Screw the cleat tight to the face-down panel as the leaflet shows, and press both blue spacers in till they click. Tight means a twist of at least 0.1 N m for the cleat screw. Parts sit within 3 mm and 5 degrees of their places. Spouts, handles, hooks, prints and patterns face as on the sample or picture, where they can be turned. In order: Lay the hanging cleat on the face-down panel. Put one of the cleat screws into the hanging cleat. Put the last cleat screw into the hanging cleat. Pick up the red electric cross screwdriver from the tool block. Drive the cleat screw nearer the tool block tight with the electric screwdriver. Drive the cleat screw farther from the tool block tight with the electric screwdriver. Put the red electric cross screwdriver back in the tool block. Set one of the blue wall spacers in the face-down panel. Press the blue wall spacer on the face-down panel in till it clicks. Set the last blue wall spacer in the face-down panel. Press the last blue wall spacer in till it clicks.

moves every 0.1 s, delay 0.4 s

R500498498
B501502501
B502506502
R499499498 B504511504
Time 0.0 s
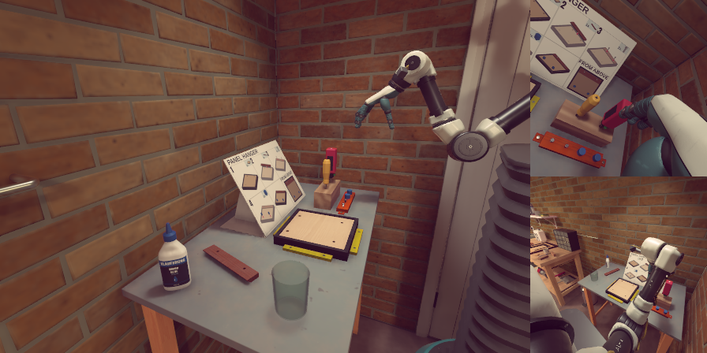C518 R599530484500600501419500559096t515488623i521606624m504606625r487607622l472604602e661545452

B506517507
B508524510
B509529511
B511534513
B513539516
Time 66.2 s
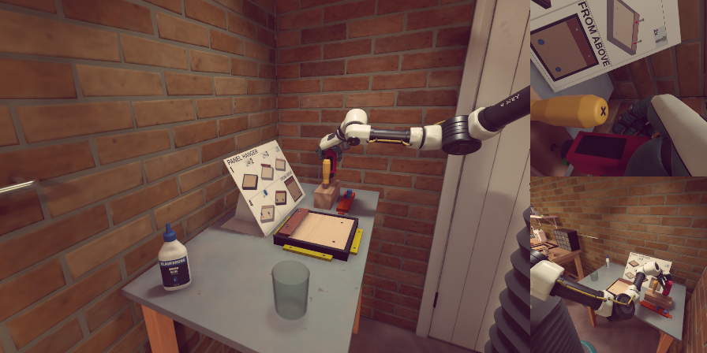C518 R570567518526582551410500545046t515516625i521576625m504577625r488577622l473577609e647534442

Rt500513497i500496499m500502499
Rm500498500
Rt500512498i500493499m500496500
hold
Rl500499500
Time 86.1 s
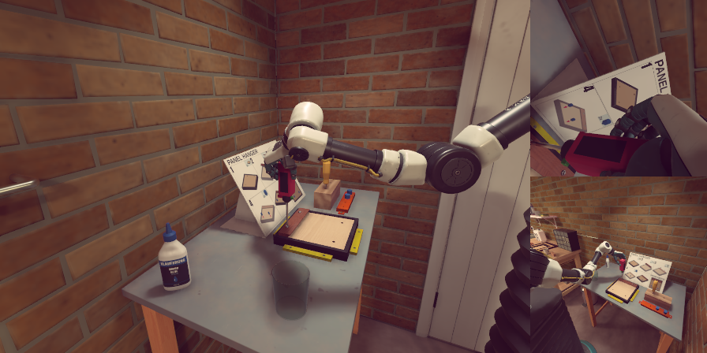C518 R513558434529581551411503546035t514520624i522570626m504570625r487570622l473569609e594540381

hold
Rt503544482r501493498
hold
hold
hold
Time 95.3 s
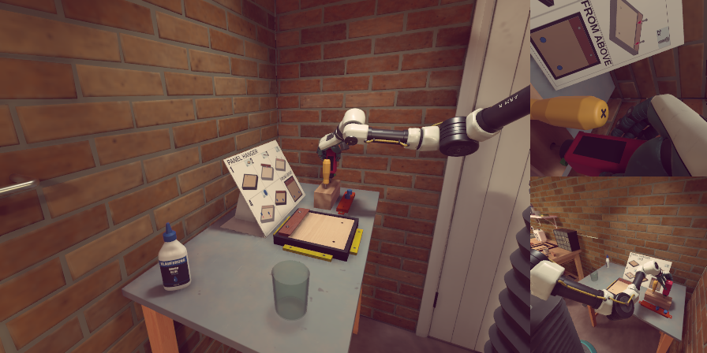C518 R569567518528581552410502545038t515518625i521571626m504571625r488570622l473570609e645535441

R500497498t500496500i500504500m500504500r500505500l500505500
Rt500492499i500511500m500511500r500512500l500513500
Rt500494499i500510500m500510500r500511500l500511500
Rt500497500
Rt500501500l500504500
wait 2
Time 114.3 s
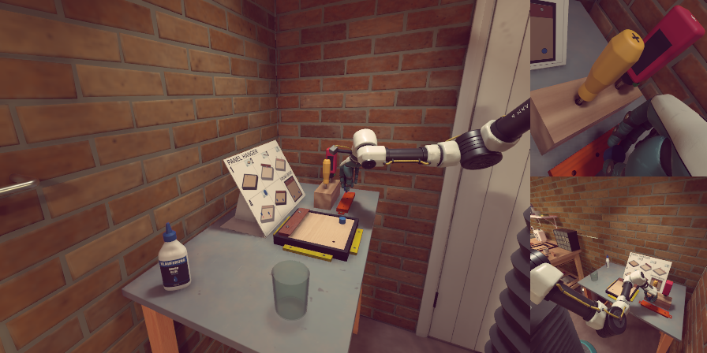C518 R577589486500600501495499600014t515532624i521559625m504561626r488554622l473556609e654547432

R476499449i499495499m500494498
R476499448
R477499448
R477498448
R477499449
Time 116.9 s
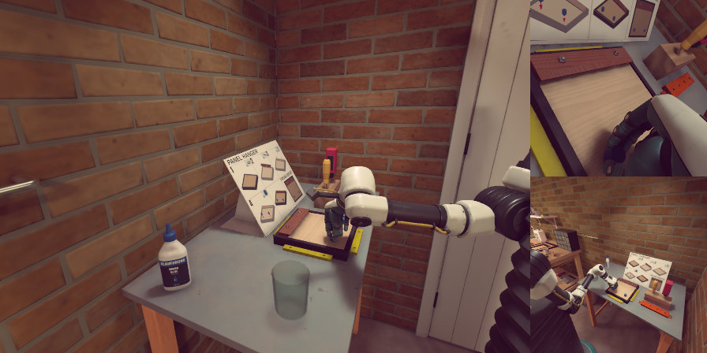C518 R547602418498600501495499600014t515531624i521559626m504561626r488554622l473556609e627563372

Rt500499500i500501500m500501500r500501500l500501500
Rt500497500i500503500m500503500r500504500l500504500
Rt500495500i500505500m500505500r500506500l500506500
Rt500493500i500509500m500508499r500514500l498512500
Rt500497500i500506500m500505499r500510500l500509500
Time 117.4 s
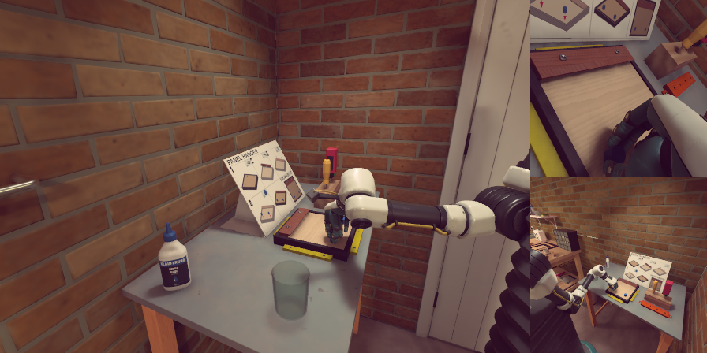C518 R547602418498600501495499600016t514530624i521560625m504562626r488554622l473556609e627563372

Rr500508500l500508500
Rt501501500
Rm500499500
R500495499
R501487501
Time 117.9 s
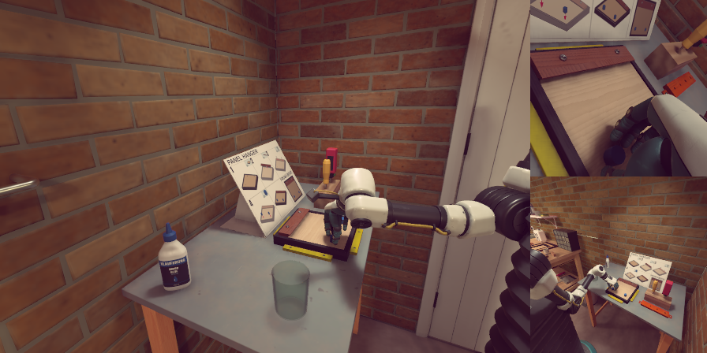C518 R547602418498600501495499600029t514524624i521568625m503569625r487567622l472569609e627563372

R501480504
R503486512
R503498516
R503507512
R501510505
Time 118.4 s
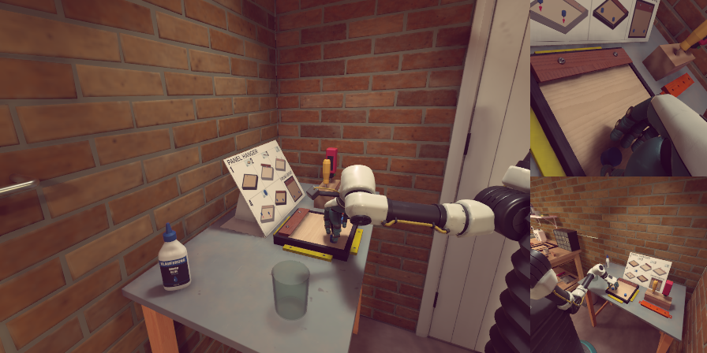C518 R547597420498600501495499600028t515525624i521568625m504568625r487569622l472571609e626563372

R501510500
R501513498
R501514499t501502500
hold
hold
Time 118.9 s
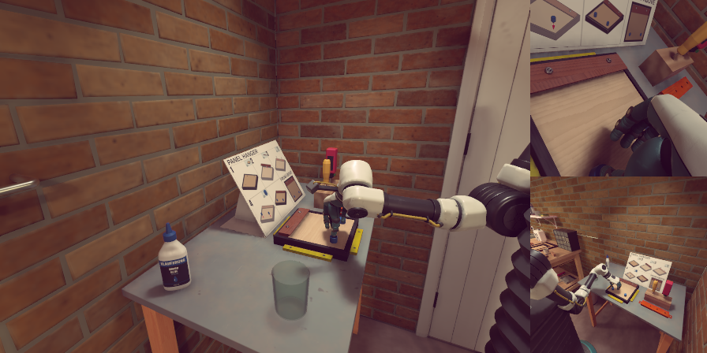C518 R548599424498600501495499600029t514524624i521568625m504568625r487569622l472571609e626563377

R501513499
hold
R502508499t503487501i500513500m500513500r500513500l501511500
R502500499t503481501i500516500m500516500l501514500
R501486499t503478500r500513500l501511500
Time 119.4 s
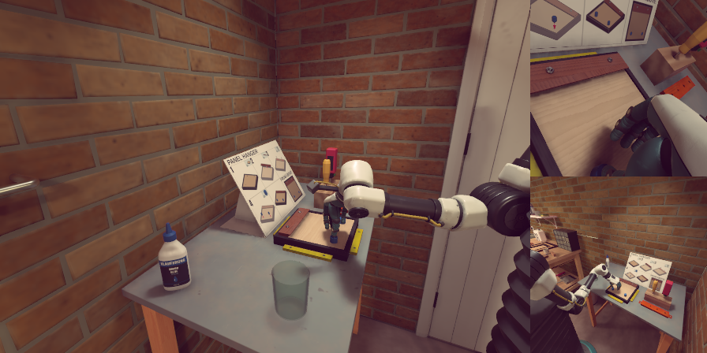C518 R548599424497600500495500600029t514525624i521568625m504568625r487569622l472571609e626563377

R501469498t501480499
R504455504t499496499l499503500
R510450513t498504500
R513455520t498506501
R512464520
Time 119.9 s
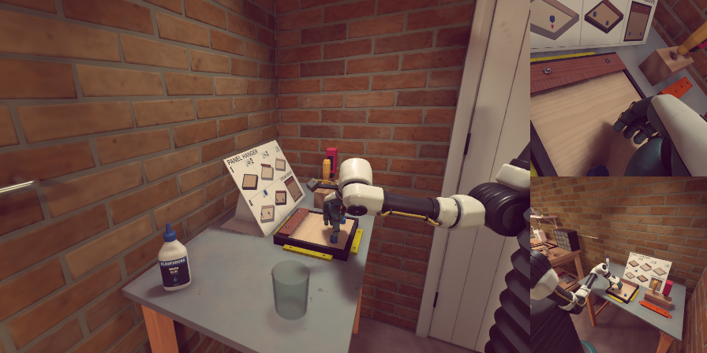C518 R548594425498600501495499600065t517504624i521584625m503584625r487584622l473585609e626563377

R508477514t500502500
hold
R501496500
hold
R501498498
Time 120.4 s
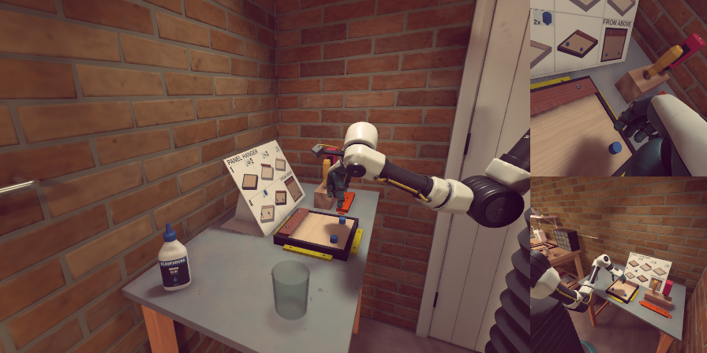C518 R553575433498600501495499600061t515509625i521584625m503584625r487585622l472587609e624561386

hold
hold
hold
hold
hold
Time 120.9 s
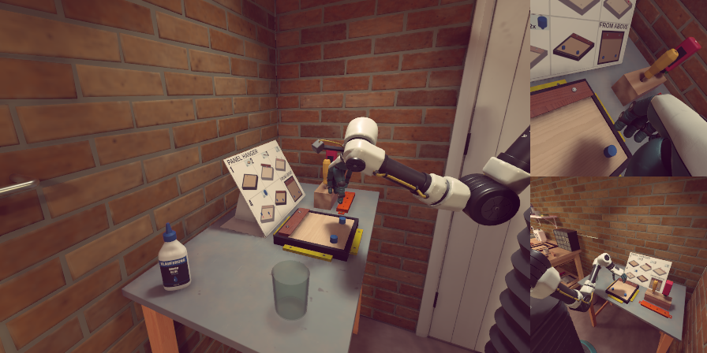C518 R553574433498600501495499600060t515509624i521584625m503584625r487585622l472587609e624561386

hold
hold
hold
hold
hold
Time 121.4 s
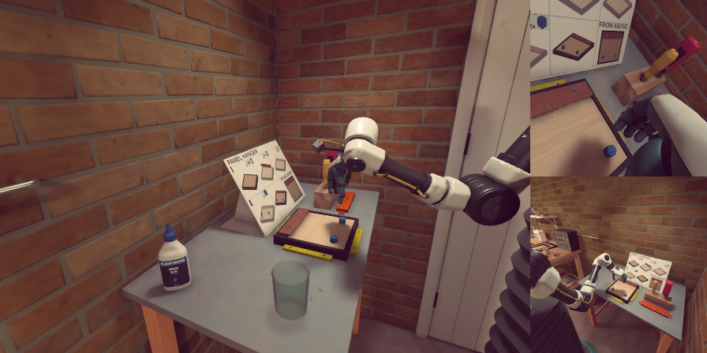C518 R553574433498600501495499600060t515509624i521584625m503584625r487585622l472587609e624561386

done
